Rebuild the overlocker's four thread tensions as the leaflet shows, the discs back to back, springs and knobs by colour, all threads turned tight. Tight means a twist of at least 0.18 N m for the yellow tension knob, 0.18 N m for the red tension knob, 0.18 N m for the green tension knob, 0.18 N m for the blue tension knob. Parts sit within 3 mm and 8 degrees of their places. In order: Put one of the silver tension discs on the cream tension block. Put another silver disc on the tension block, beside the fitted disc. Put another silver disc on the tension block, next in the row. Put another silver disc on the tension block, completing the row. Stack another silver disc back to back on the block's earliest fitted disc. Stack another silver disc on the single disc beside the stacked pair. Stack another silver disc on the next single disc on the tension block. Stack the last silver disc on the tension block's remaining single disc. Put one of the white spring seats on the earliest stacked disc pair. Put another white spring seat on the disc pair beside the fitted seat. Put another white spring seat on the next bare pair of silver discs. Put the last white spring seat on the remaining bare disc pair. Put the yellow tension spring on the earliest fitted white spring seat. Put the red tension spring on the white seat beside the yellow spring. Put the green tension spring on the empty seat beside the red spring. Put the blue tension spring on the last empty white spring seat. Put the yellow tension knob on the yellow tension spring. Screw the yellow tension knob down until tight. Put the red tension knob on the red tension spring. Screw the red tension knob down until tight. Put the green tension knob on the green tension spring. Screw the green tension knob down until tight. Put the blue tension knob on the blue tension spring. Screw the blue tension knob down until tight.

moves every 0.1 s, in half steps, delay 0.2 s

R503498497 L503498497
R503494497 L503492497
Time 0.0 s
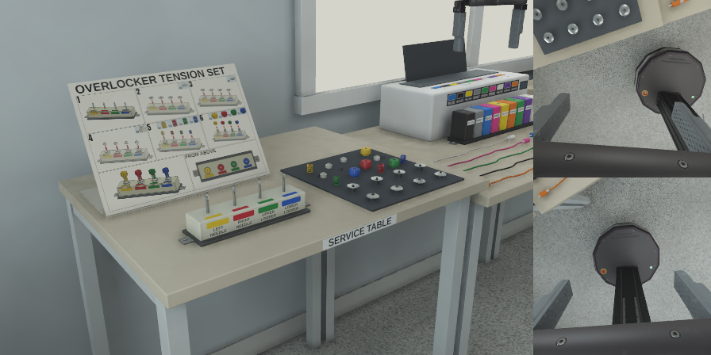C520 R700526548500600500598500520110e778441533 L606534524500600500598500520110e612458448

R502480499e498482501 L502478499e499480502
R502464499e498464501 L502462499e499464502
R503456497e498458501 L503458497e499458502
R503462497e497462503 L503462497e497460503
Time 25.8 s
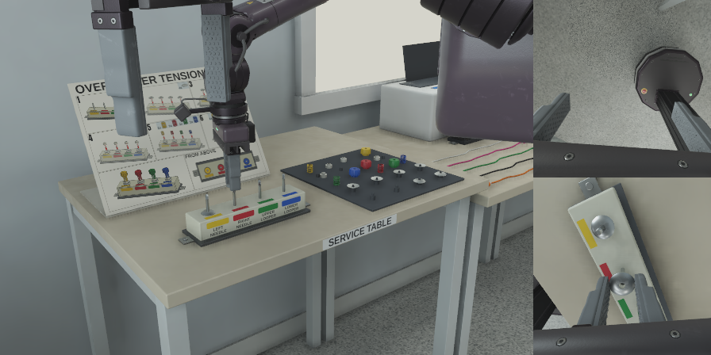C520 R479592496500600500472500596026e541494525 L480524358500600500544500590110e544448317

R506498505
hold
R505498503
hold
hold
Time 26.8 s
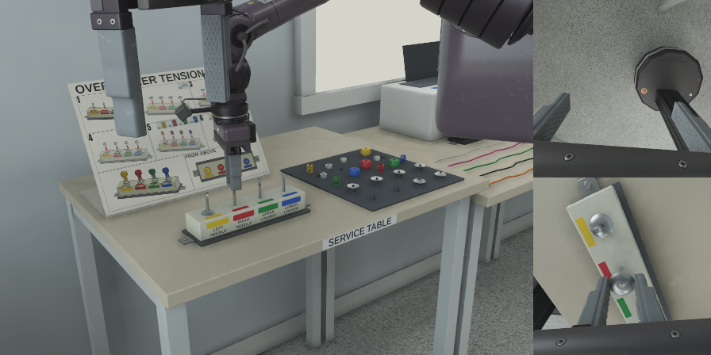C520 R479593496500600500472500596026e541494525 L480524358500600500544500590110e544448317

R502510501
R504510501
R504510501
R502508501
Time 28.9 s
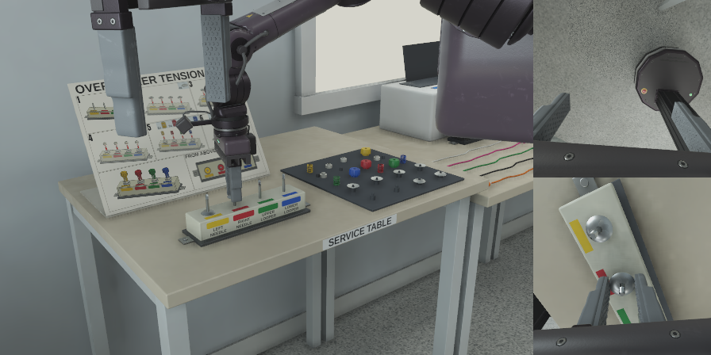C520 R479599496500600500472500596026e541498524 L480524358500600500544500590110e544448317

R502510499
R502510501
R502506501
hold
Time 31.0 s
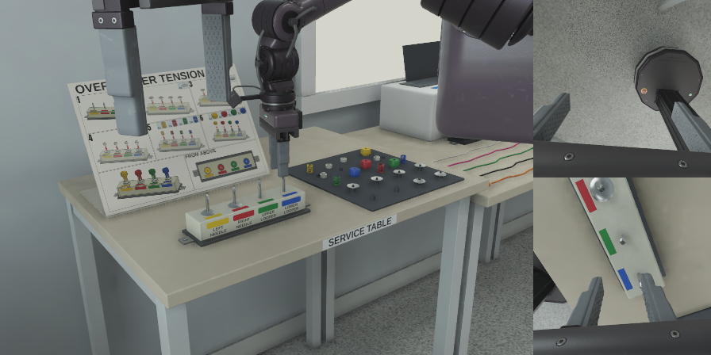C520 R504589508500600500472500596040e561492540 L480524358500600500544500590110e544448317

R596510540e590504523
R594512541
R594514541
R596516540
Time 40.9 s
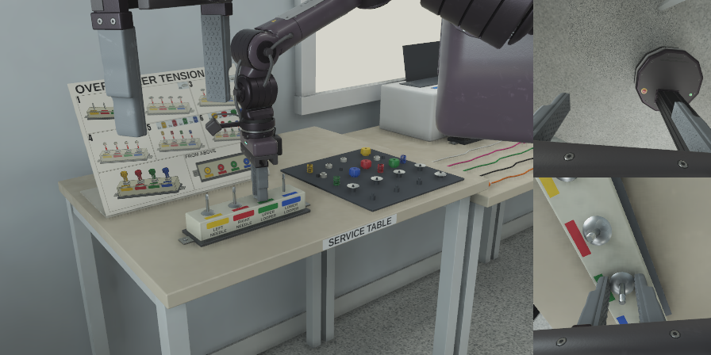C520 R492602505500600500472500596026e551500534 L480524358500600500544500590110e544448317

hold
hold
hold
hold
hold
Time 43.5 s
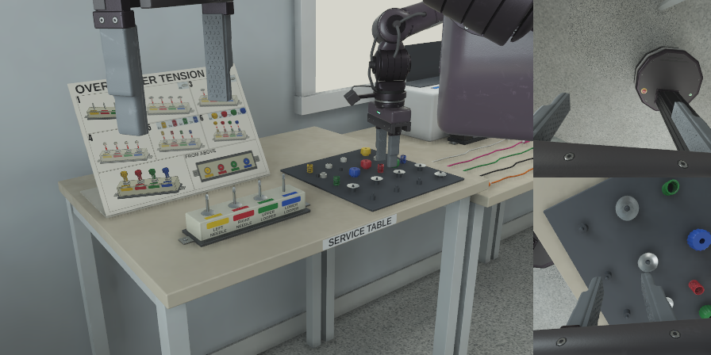C520 R565597538500600500472500596040e631501540 L480524358500600500544500590110e543448317

R596514542e562490448
R594512541e553490449
R582514536
R567520528
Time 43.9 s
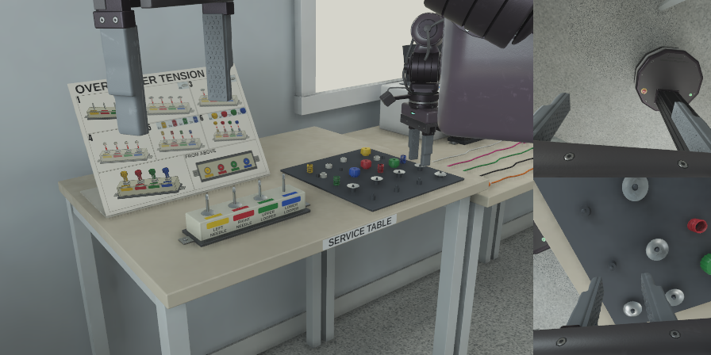C520 R586600548500600500472500596040e648501528 L480524358500600500544500590110e543448317

R543520518
R522518510
R509512502
hold
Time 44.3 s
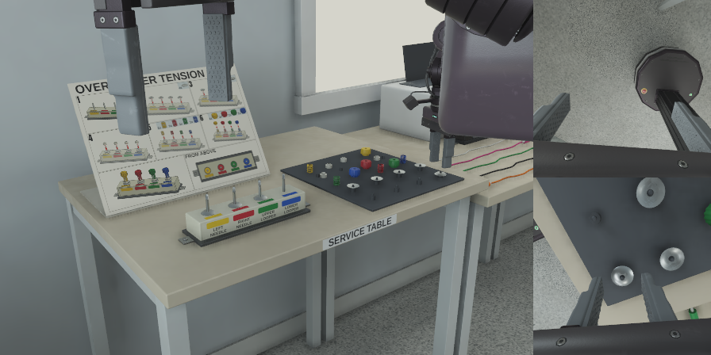C520 R599604554500600500472500596040e654500521 L480524358500600500544500590110e543448317

hold
R501498498
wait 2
R499498496
hold
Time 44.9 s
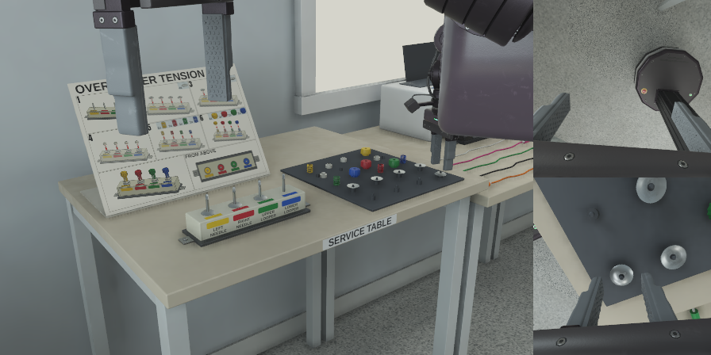C520 R599606554500600500472500596040e654500521 L480524358500600500544500590110e543448317

hold
hold
R504514499
R504526499
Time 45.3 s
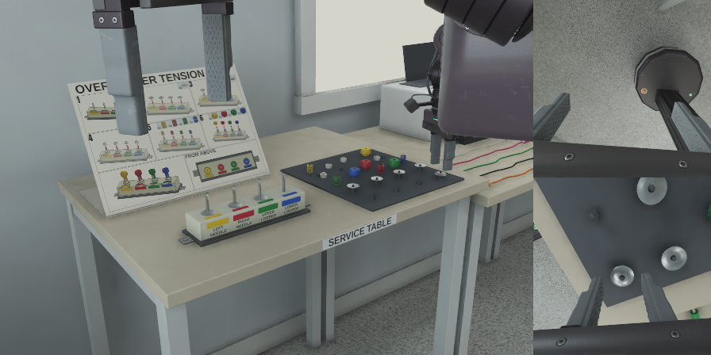C520 R599605554500600500472500596040e654500521 L480524358500600500544500590110e543448317

R501524498
R499514498
R502506499
hold
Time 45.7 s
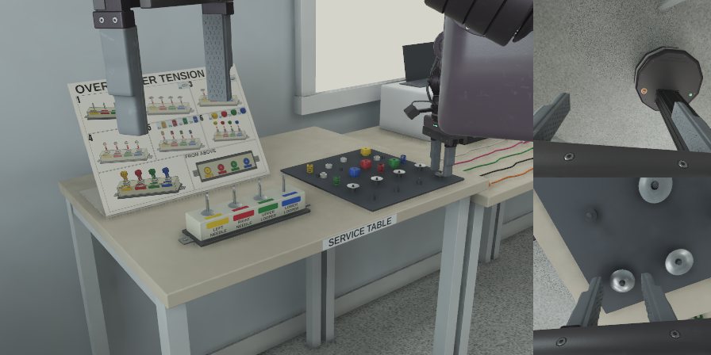C520 R599610553500600500472500596040e653500523 L480524358500600500544500590110e543448317

hold
hold
R499498498500500500460
hold
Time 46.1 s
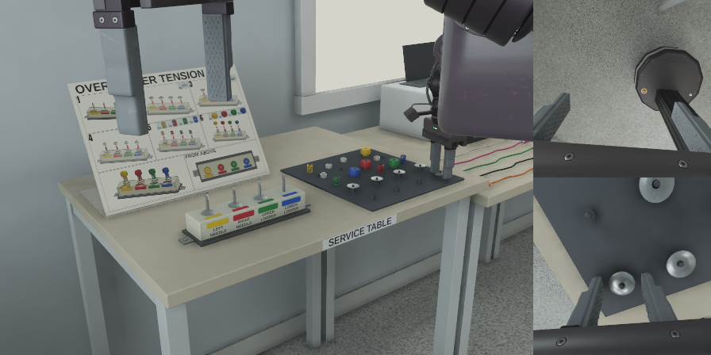C520 R599611554500600500472500596040e652500523 L480524358500600500544500590110e543448317

hold
hold
hold
hold
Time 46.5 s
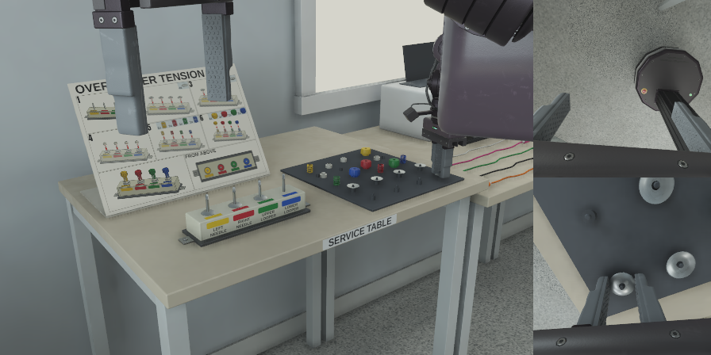C520 R599611554500600500472500596027e652500523 L480524358500600500544500590110e543448317

R501496498
R501478498e509504489
R494460495e514502485
R468452484e502502499
R439456472
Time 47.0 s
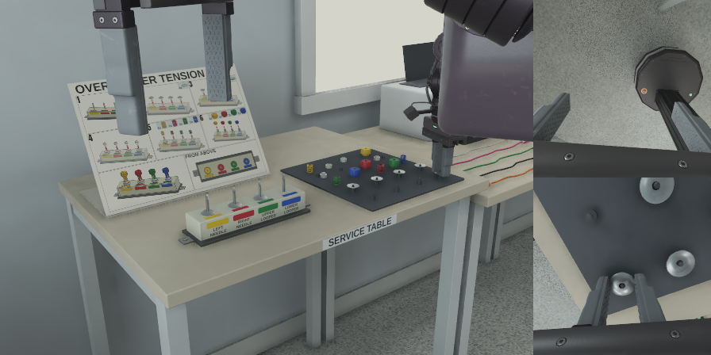C520 R599609554500600500472500596026e653500522 L480524358500600500544500590110e543448317

R416468464
R404480460
R399484457
R401484455
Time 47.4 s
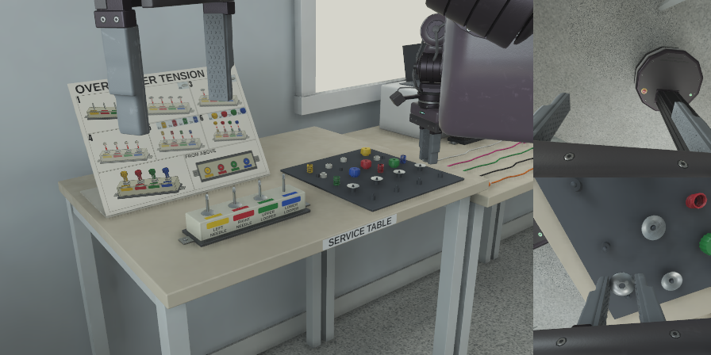C520 R587600548500600500472500596026e650500526 L480524358500600500544500590110e543448317

R403484454
R403484456
R401484455
R401484455e389492541
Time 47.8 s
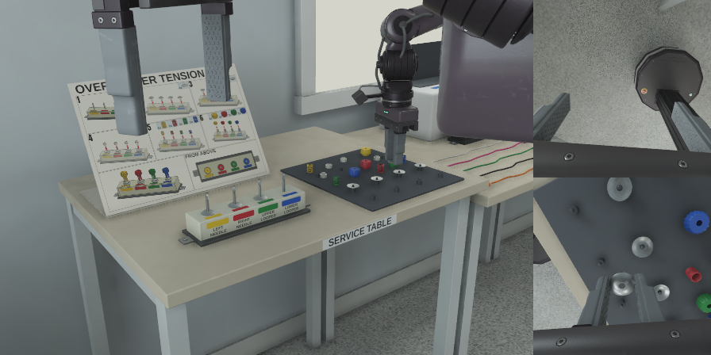C520 R565597539501600500472500596026e632500539 L480524358500600500544500590110e543448317

R401484456e386488530
R399484457e384488518
R401486456e383488508
R403484456
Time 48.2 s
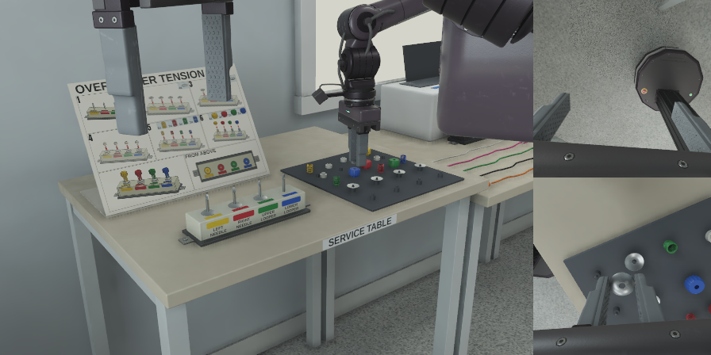C520 R542593529501600500472500596026e608499548 L480524358500600500544500590110e543448317

R401484456
R404486458
R418494464
R437502471e426490474
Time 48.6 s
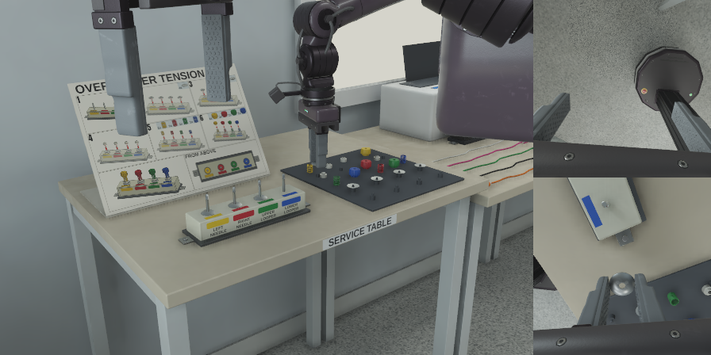C520 R520590520501600500472500596026e583497548 L480524358500600500544500590110e543448317

R461510482e451484481
R483514493e474494489
R498510499e491498497
Re495500497
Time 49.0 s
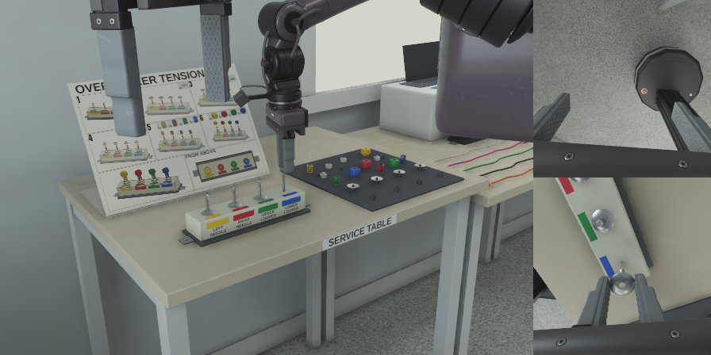C520 R505591513501600500472500596026e567495543 L480524358500600500544500590110e544448317

hold
R502500499
hold
hold
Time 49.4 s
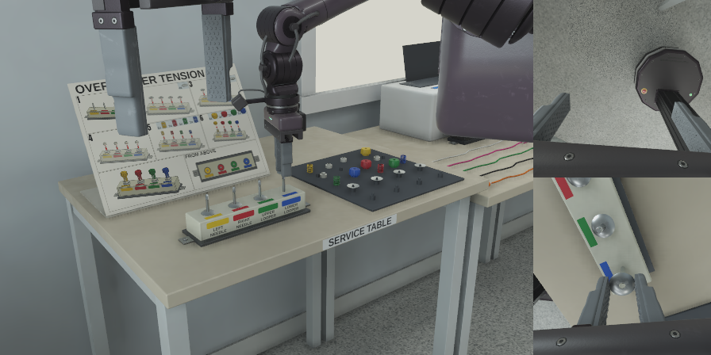C520 R504592513500600500472500596026e565495542 L480524358500600500544500590110e544448317

hold
R505500503
hold
hold
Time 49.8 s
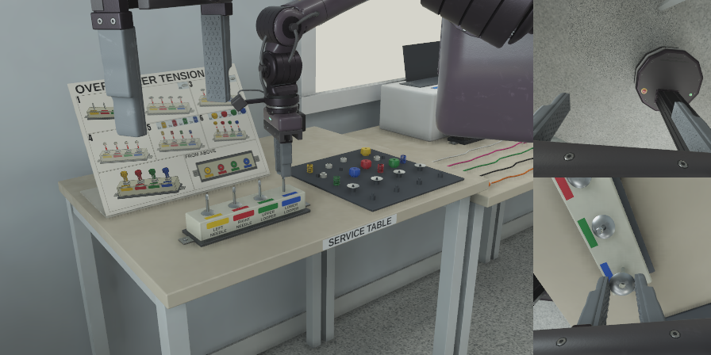C520 R504592513500600500472500596026e565495542 L480524358500600500544500590110e544448317

R502498499
hold
R500500500
R500502500
R502506499
R502510499
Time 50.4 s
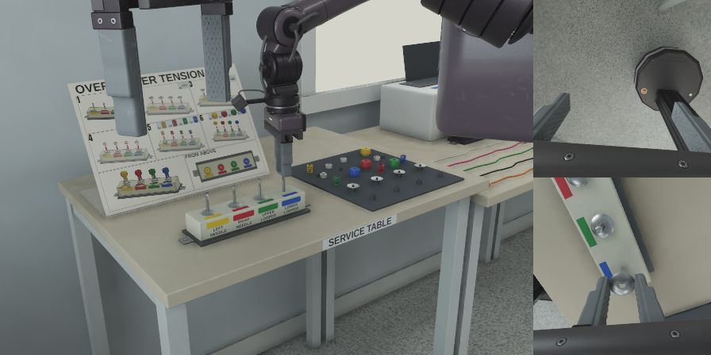C520 R504592513500600500472500596026e566495542 L480524358500600500544500590110e544448317

R502510499
R502510499
R502510501
R502508501
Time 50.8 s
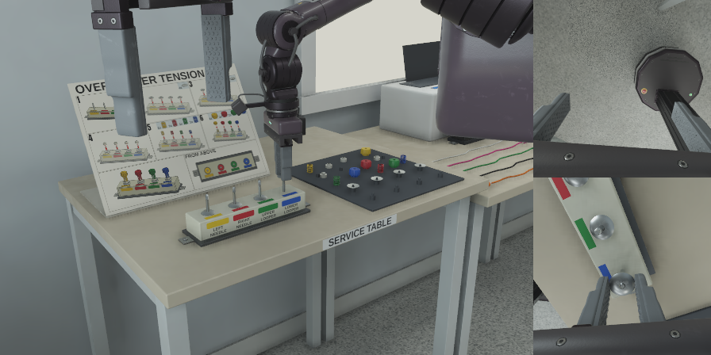C520 R504594513500600500472500596026e565496542 L480524358500600500544500590110e544448317

R502506499
hold
hold
hold
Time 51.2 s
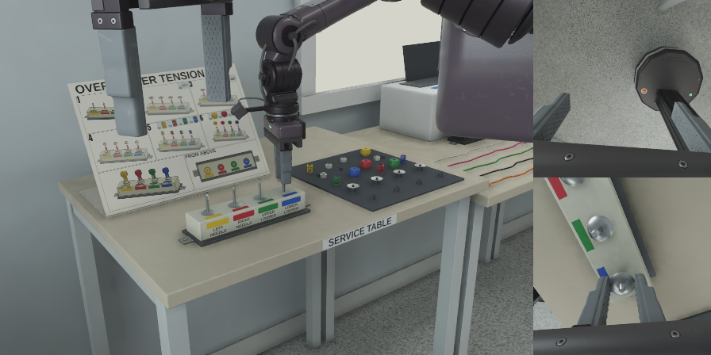C520 R504597513500600500472500596026e565497542 L480524358500600500544500590110e544448317

R502502499
R502506501
R502510501
R502510499
R502510499
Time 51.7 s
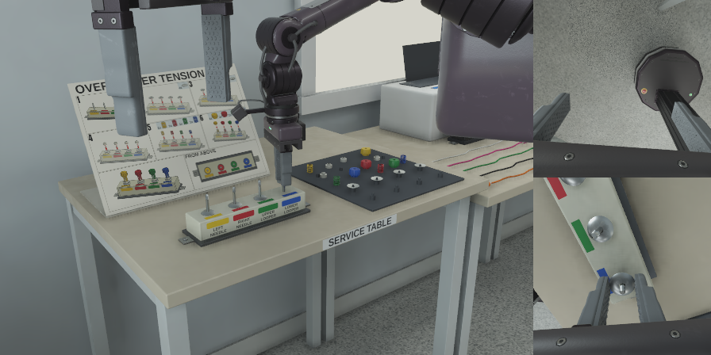C520 R504597513500600500472500596026e564497542 L480524358500600500544500590110e544448317

R502510499
R504510499
R502510499
R502510501
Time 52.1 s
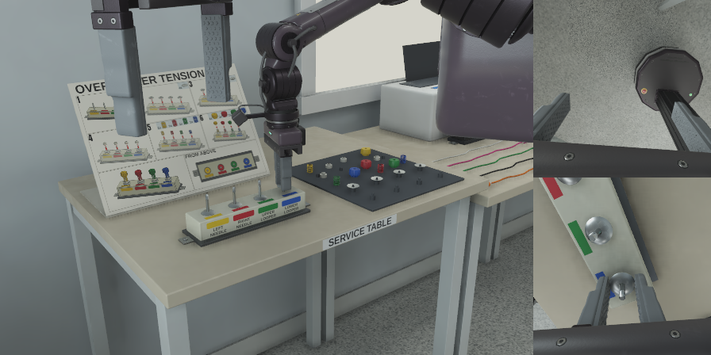C520 R504600513500600500472500596026e564499542 L480524358500600500544500590110e544448317

R502506501
hold
hold
R504498499500500500514
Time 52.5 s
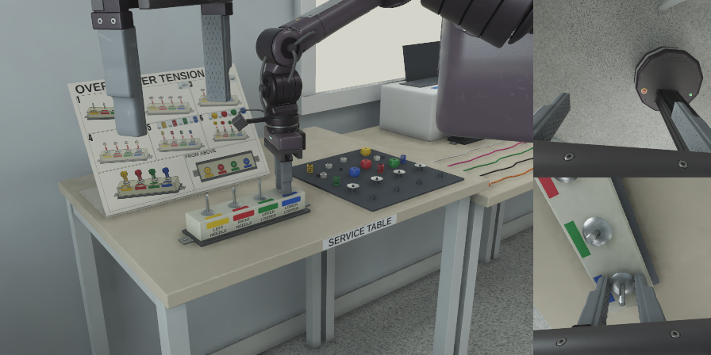C520 R504602513500600500472500596026e564500541 L480524358500600500544500590110e544448317

hold
hold
hold
hold
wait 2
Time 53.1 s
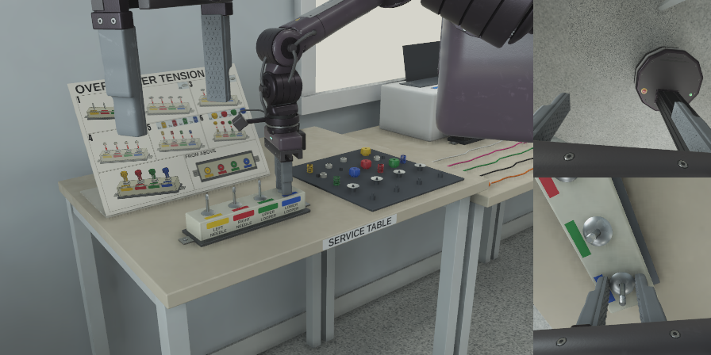C520 R504602513500600500472500596035e564500541 L480524358500600500544500590110e544448317

R502484499
R502464501
R514446506
R529438514
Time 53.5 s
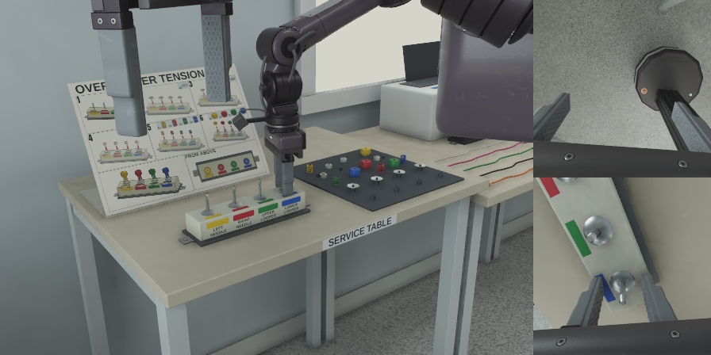C520 R504601513500600500472500596040e564499542 L480524358500600500544500590110e544448317

R555460530e558478520
R580494543e580494524
R592520548e588506522
R592530548
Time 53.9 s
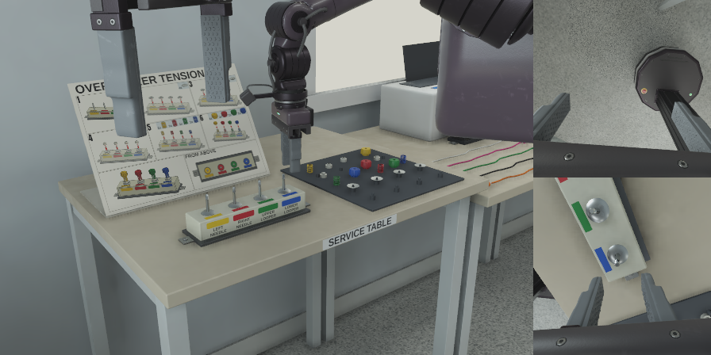C520 R510590517500600500472500596040e573494545 L480524358500600500544500590110e544448317

R589536546
R587538545
R574534538
R559534530
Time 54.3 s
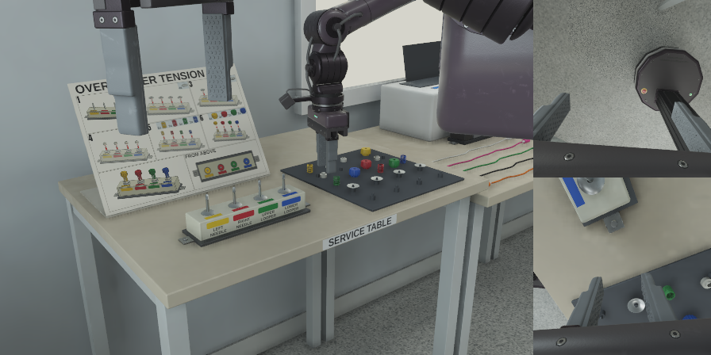C520 R530596527500600500472500596040e593496549 L480524358500600500544500590110e543447316

R537530520
R519524509
R507512504
hold
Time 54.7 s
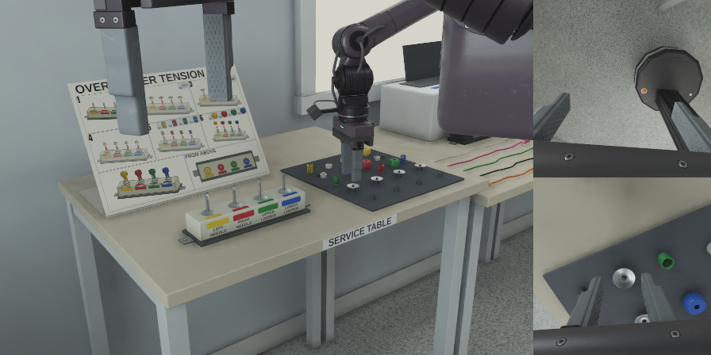C520 R543604534500600500472500596040e606499548 L480524358500600500544500590110e543447316

R502498499
hold
R501500498
R501508498
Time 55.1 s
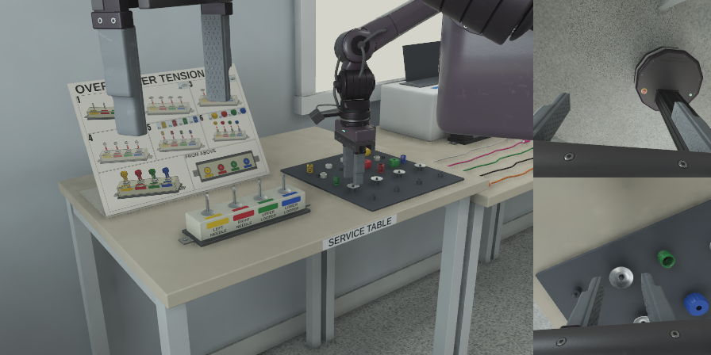C520 R544606535500600500472500596040e607500548 L480524358500600500544500590110e543447316

R501520498
R499520498
R502512499
R502504499
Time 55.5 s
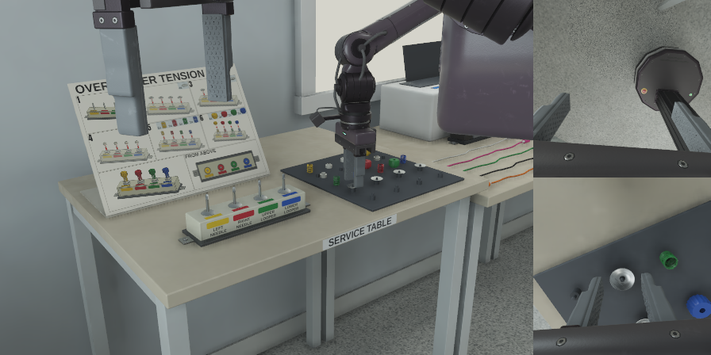C520 R544608535500600500472500596040e606500548 L480524358500600500544500590110e543447316

hold
hold
R502500499501500502460
hold
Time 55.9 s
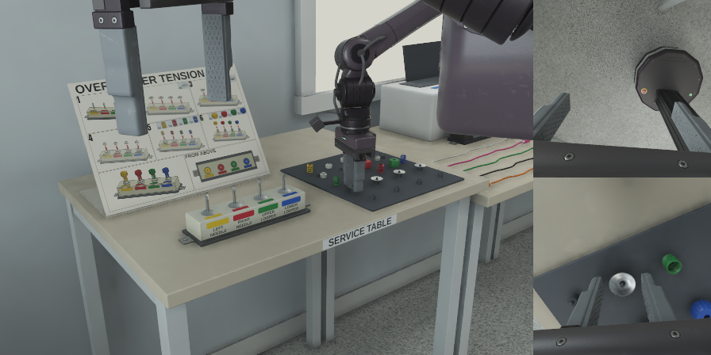C520 R544610535500600500472500596040e605501548 L480524358500600500544500590110e543448316

R502498499500500500500
hold
hold
hold
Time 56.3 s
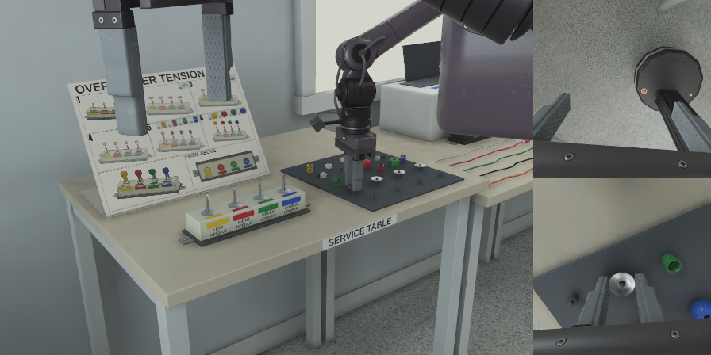C520 R544610535500600500472500596027e605501548 L480524358500600500544500590110e543447316

R501492498
R499472498
R489454493
R468446478
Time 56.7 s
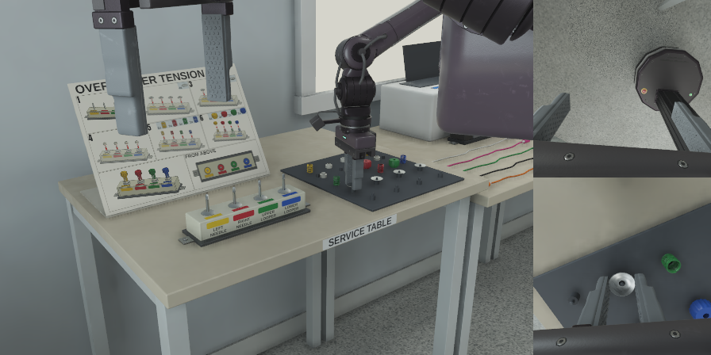C520 R544608535500600500472500596026e605501548 L480524358500600500544500590110e543447316

R443446463e441482505 Le496502501
R425454451e416478504
R413462447
R410468443
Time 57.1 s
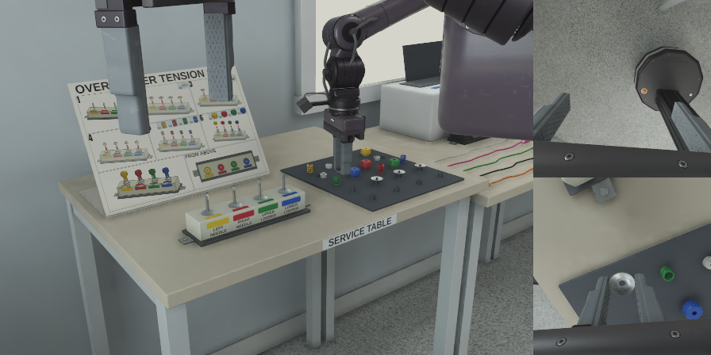C520 R535597529500600500472500596026e601498549 L480524358500600500544500590110e543448316

R412474443
R412480443
R409484442e398492468
R408490442e400492459
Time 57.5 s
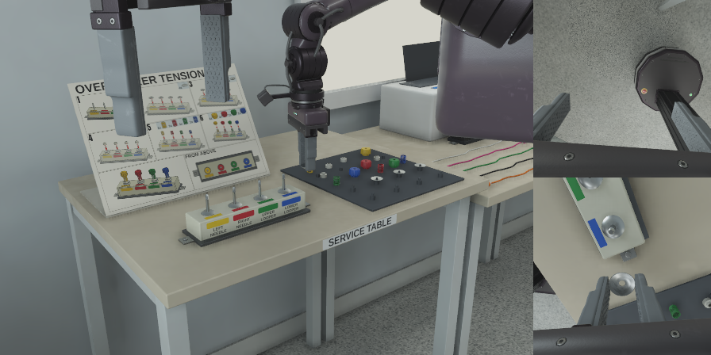C520 R514591517500600500472500596026e579495547 L480524358500600500544500590110e543448317

R408496442e401492448
R410496443e407486440
R408494444e411492433
R408496444e418502428
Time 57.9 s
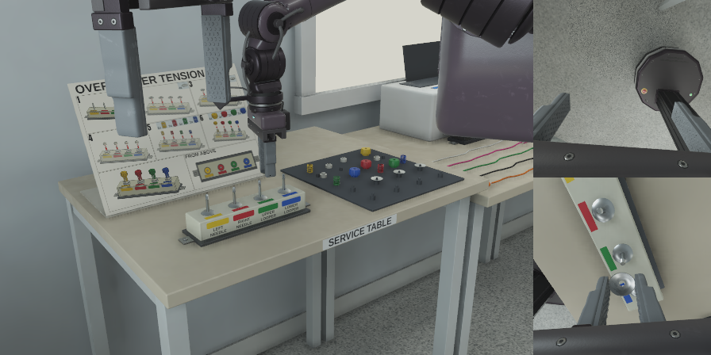C520 R493589504500600500472500596026e556493537 L480524358500600500544500590110e543448316

R415498446e425506422
R429502457
R448508467
R471516481
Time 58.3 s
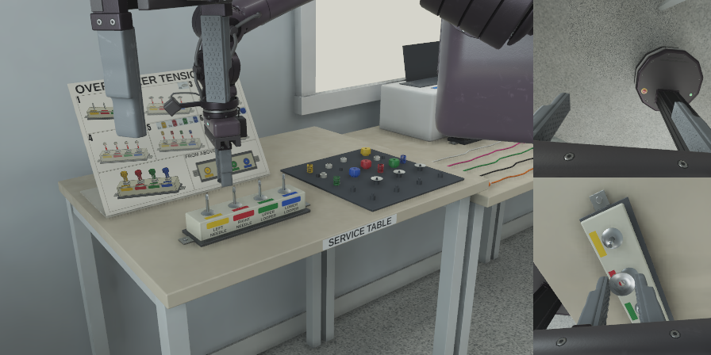C520 R473589491500600500472500596026e538492521 L480524358500600500544500590110e544448317

R488514493
R498506499
hold
hold
